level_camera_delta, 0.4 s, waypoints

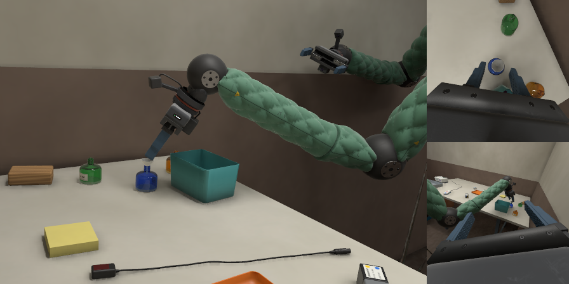R 338 46 1314, -52 7 -85, -81 -36 47, 110. L -114 256 903, -51 86 2, 4 0 100, 52. Camera 352, 2 24 97, 100 -8 0

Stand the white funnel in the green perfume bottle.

R500500500500500500500 L486523501
